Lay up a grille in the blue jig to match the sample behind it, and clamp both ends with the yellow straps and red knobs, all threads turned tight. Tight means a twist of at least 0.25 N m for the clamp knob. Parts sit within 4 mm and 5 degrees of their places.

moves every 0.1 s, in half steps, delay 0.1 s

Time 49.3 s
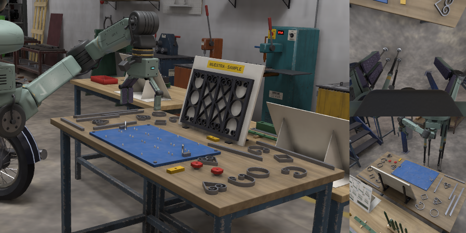C512 R479565576500600500574500433120e423535640

hold
B502498499
B508494497
B516489494
B524483491
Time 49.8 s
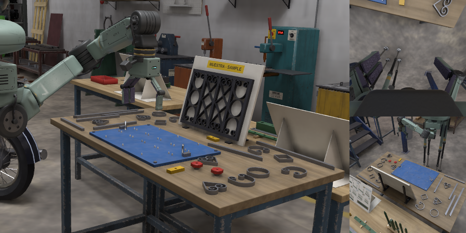C512 R483564575501600500574499432120e428535640

B531478489
B538473487
B544469484
B548466483
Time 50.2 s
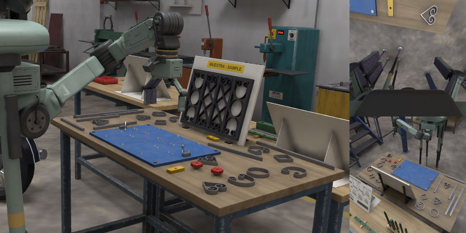C512 R504564573500600500571500429120e451535640

B551463482
B554461481
B556460479
B556460479
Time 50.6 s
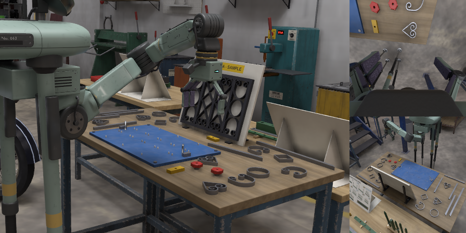C512 R534564569500600500567500425120e485535639

B553461480
B552462481
B548465483
B545468484
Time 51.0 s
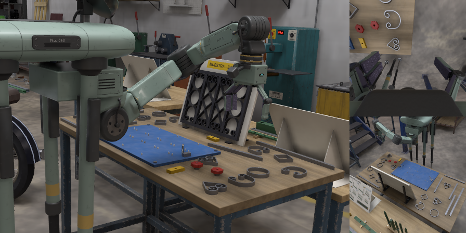C512 R563565563500600500562500422120e518535635

B540471485
B534476487
B526481490
B519487493
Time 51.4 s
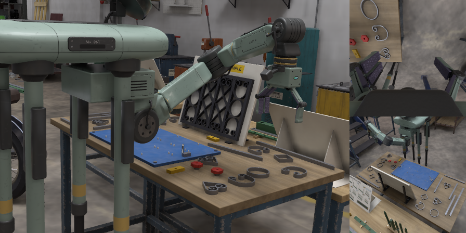C512 R583565558500600500559500419120e540535632

B511492496
hold
hold
hold
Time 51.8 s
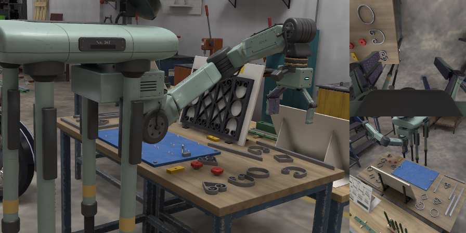C512 R586565557500600500558500419120e544535631

hold
hold
hold
hold
R506506517500504500460
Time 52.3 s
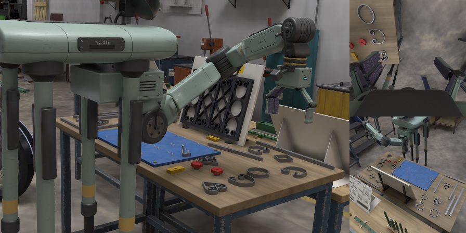C512 R586564557500600500558500419120e544535631

R512514536500510500460
R523524567500520500460
R533532591500530500460
R538538604500536500460e478548556
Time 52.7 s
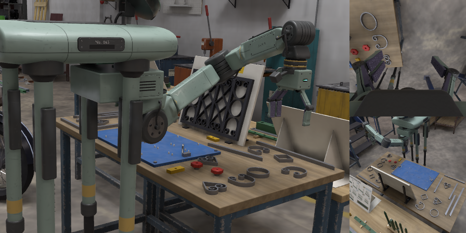C512 R590568568500600500549500413102e542542640

R538540608500538500460e462524551
R539540610500540500460e461518546
R540540614502542500460e458510540
R542542614502544500460e467516534
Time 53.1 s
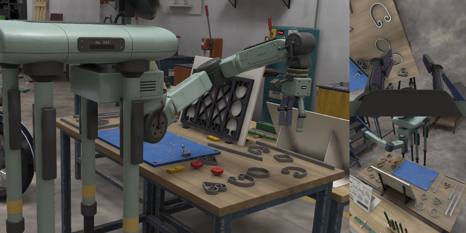C512 R598577591500600499521499402065e534547650

R539540612502546500467e476524530
R539540612500546500500e475514524
R542540614500546498500e480512519
R541538612502546498500e491522514
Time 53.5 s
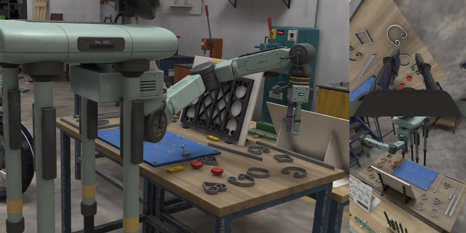C512 R607586616499600499487499401029e529551655

R541538610502546498500
R541540612502546498500
R539540610502544498500
R541538610502542500500e517518492
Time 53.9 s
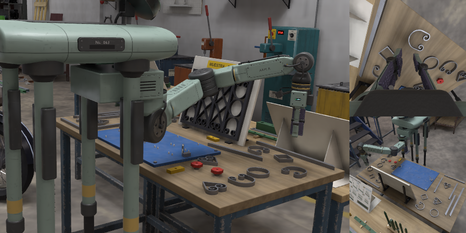C512 R616595641500600499454499411027e531559657

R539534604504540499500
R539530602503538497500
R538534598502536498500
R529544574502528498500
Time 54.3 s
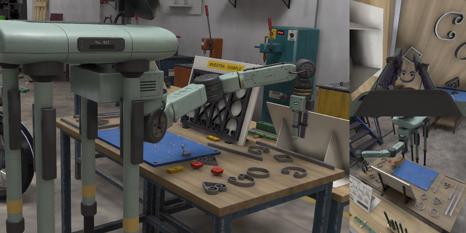C512 R624602664499600499430499428027e538562652

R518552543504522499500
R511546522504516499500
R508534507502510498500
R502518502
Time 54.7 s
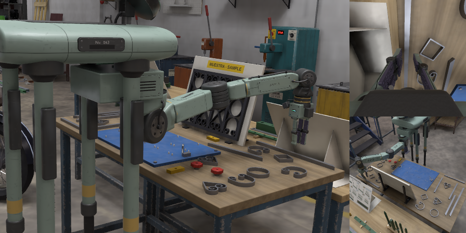C512 R627612672499600500420499440027e541567651

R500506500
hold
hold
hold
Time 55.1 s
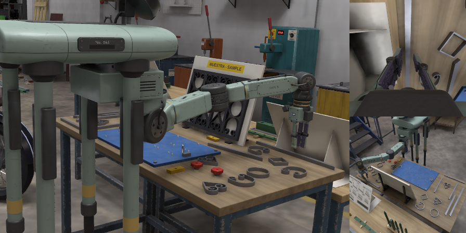C512 R627614673500600500420500441027e541568652

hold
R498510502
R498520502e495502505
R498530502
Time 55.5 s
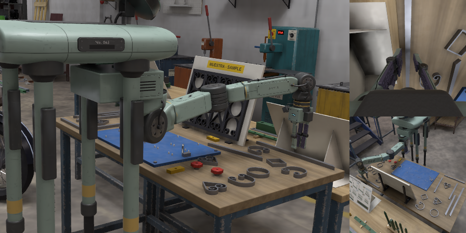C512 R627616673500600500420500441028e540568652

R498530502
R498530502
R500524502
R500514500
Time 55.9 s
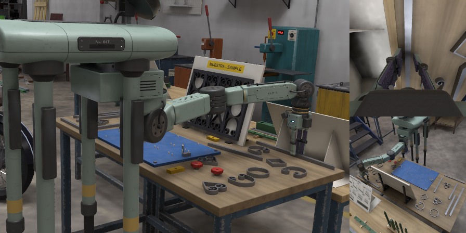C512 R627622673500600500420500441027e539571653

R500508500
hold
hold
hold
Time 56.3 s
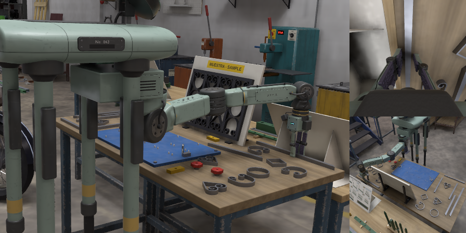C512 R627623673500600500420500441027e539572653

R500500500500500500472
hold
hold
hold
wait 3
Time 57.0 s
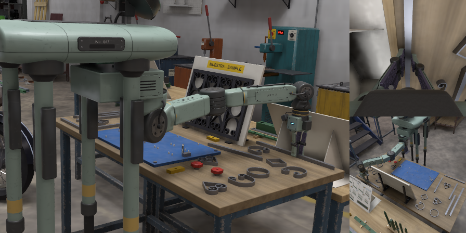C512 R627623673500600500420500441014e539572653

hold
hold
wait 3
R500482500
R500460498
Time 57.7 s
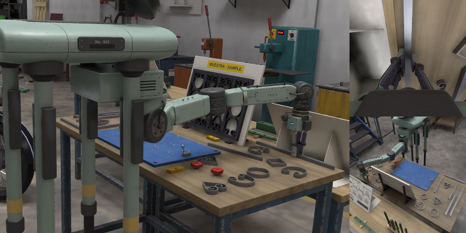C512 R627623673500600500420500441014e539572653

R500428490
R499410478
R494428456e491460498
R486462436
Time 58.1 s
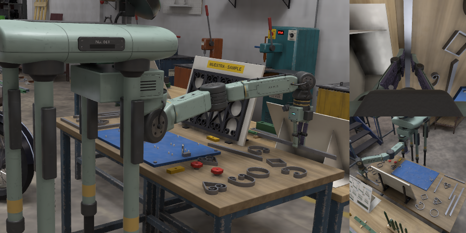C512 R627609670501600500420500440014e539564652

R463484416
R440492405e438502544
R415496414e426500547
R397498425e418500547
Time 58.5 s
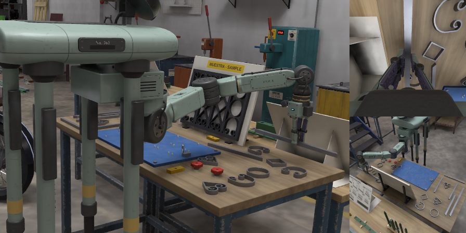C512 R617606652501600501420501440014e526564661

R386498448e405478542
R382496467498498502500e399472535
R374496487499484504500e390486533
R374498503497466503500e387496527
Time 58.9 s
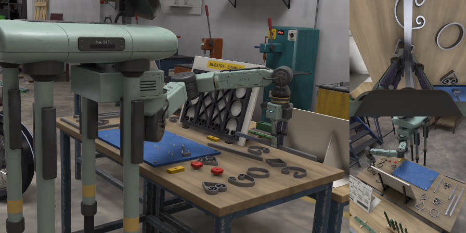C512 R593606642501600501421502439014e504560670

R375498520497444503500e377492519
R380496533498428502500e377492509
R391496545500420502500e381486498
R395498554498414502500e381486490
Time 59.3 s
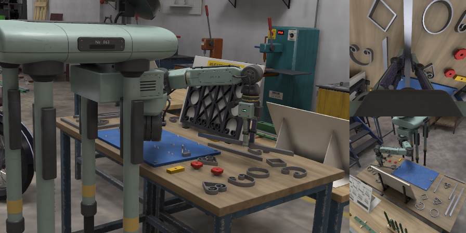C512 R567606647501600500456501410014e477559672

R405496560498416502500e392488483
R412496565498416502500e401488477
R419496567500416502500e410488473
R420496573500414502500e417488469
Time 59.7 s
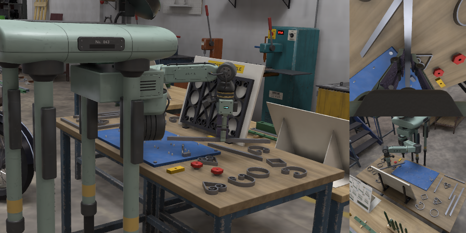C512 R547606660500600500519500402014e455556667

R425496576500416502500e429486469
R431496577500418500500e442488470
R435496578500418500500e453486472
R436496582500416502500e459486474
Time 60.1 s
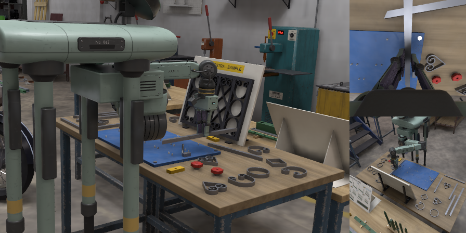C512 R531606677500600500574499433014e441554661

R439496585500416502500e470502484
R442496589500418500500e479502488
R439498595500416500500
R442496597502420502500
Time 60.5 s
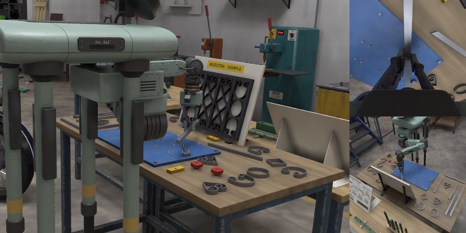C512 R518606696500600499600500492014e436554658

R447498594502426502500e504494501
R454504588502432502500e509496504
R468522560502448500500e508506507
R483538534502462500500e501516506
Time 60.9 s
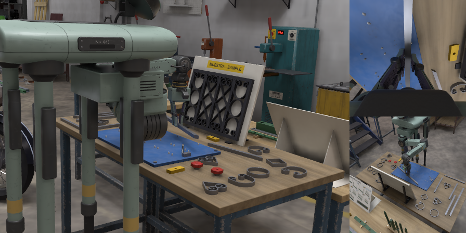C512 R507608716500600499589500546014e437554659

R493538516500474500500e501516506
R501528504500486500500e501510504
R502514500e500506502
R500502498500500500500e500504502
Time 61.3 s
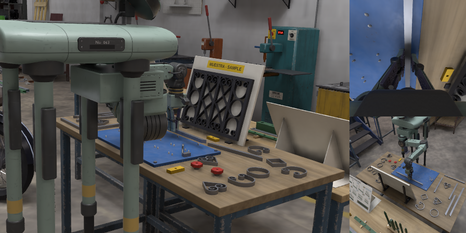C512 R505616719500600500580500560014e437557660

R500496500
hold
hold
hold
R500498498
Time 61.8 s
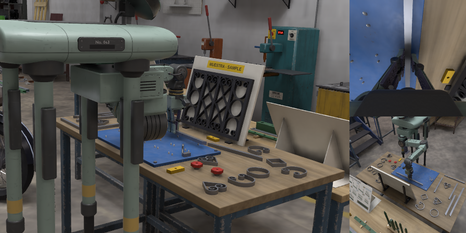C512 R505616719500600500580500560014e437557660

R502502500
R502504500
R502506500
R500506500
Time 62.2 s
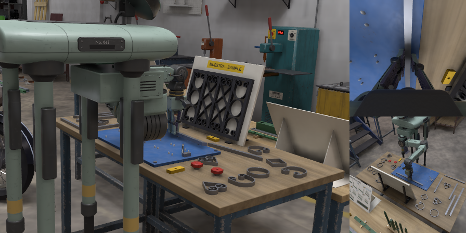C512 R506618719500600500580500560014e437558660

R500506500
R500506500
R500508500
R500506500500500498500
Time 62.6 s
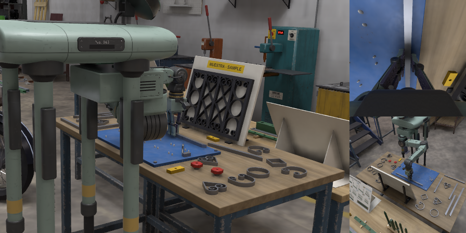C512 R505620719500600500580501560014e437559660

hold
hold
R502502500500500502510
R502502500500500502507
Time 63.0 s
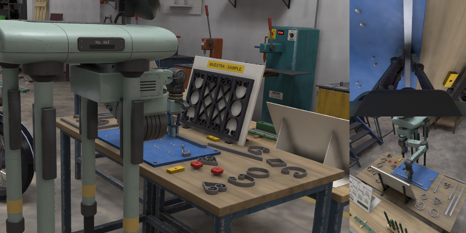C512 R505620719500600499580500560014e437560660

hold
R498500500
R498500500
Re500494498
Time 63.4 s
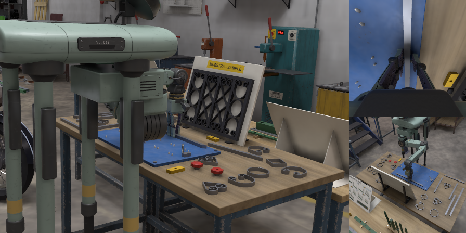C512 R506620719500600500580500560021e437560660

hold
hold
R500484500
R502466500
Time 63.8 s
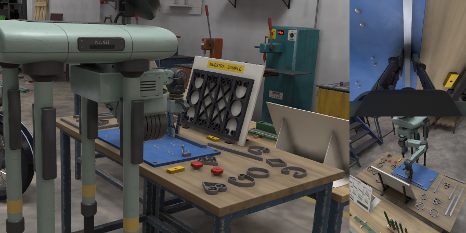C512 R505619719500600500580500560021e437559660

R508448500500502500500
R520438500500506500500e521468502
R541444499500508500500
R566458500500508500500
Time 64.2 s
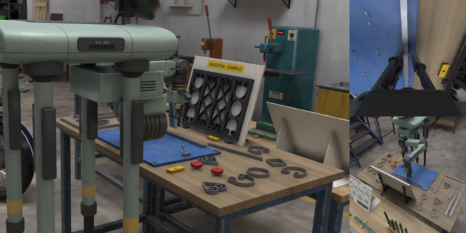C512 R510607719500600500582500558021e441553661

R588474501500510500500
R600488500500512500500e576492528
R598496499500510500500
R586498499502508500500
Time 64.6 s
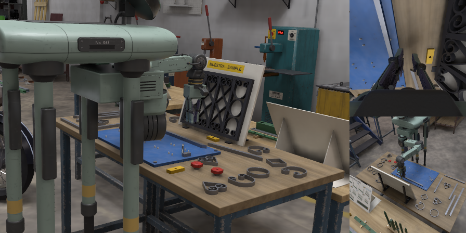C512 R530603719500600499586501551021e457552667

R564502500502506500500
R537502500502504500500
R516500500
hold
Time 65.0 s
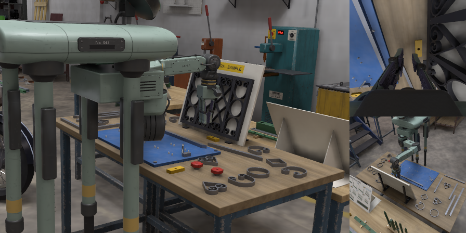C512 R540604719500600500588500548021e465553669

hold
R500500500
B500502501
B500505502
B500509503
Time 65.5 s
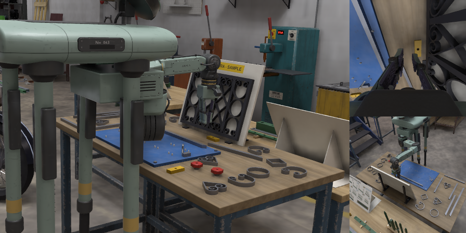C512 R539604720500600500587500549021e464553670

B499512504
B499515505
B500519506
B500523507
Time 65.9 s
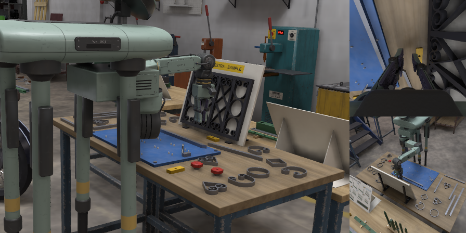C512 R532603726500600501587500550021e458553675

B500525508
B499528509
B499530510
B499532510
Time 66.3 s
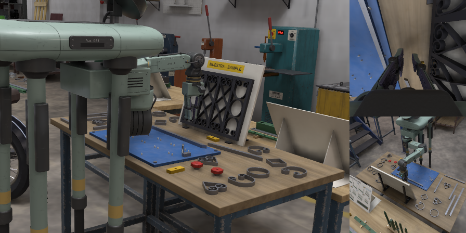C512 R520604738500600500585500552021e448553685

B499535511
B499537512
B499540513
B499541514
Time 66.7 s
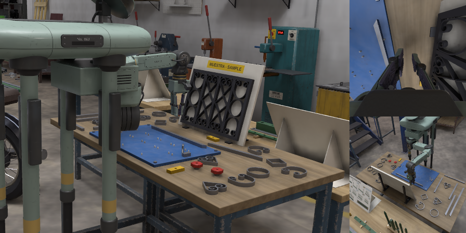C512 R504604754500600500583500555021e433553698

B499542514
B499543514
B499545514
B499544514
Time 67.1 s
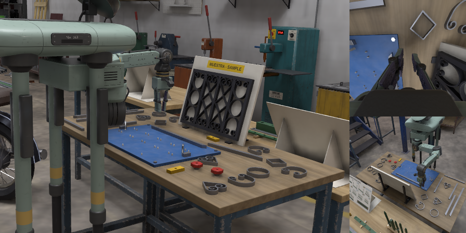C512 R483604772500600500581500559021e415553713

B499544514
B499544515
B498545515
B498543514
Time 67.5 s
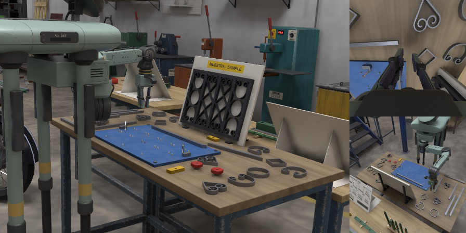C512 R461604789500600500578500562021e395553728

B499542514
B499541514
B499540513
B499539512
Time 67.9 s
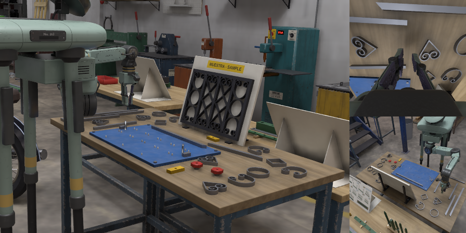C512 R440604804500600500576500566021e377553740

B499536512
B499535511
B500532510
B500529510
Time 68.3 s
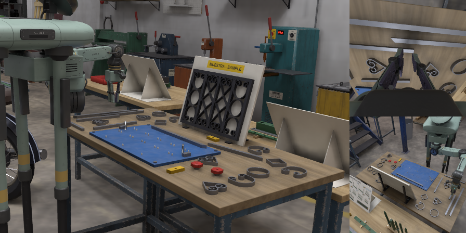C512 R422604816500600500573500568021e362553750

B499526509
B499523507
B500521506
B500518506
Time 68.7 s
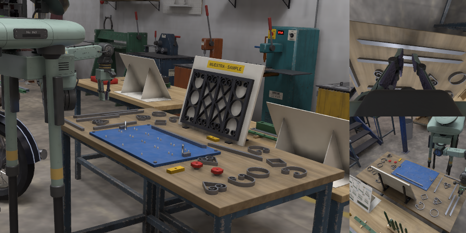C512 R410604824500600500572500570021e351553756

B500514505
B500510504
B500506502
B500503501
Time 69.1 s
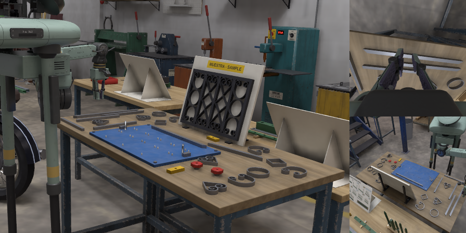C512 R404604828500600500571500571021e345553759

hold
hold
hold
hold
R506502499500488500507
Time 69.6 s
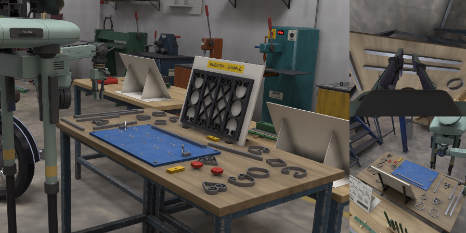C512 R404604828500600500571500571021e345553759

R511506495500472500500
R519512492500448500500
R525514490500428500500e508492500
R526512490500420500500e510486500
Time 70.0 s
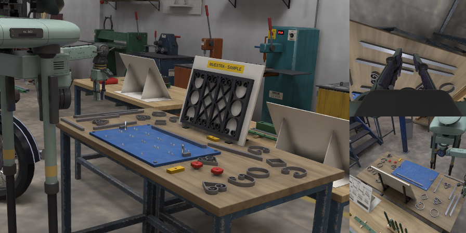C512 R407605827500600500548500588028e347552760

R528510488500414498500e510486500
R524516488500412498500e508490500
R519522492500412500500e508492500
R513526495500418500500e506494501
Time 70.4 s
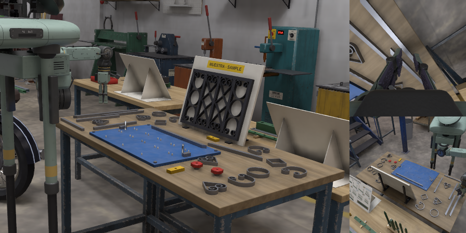C512 R412609824500600500485500599028e349550760

R507528496500428500500e509480496
R506522499500448500500e531430483
R500512500500470500500e545408474
R498502500502484500500e531440481
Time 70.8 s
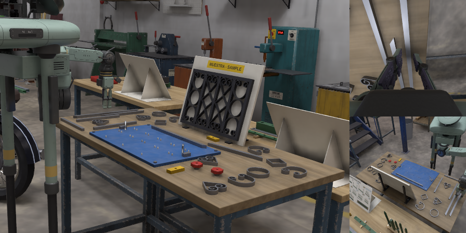C512 R414614824500600500443500582028e355538757

hold
hold
hold
R500498500
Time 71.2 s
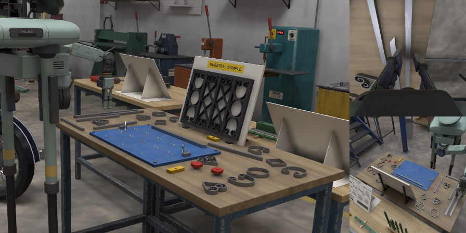C512 R414614824500600500439500579028e356535756

hold
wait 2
R500510502
R500520502
R500528502e503506505
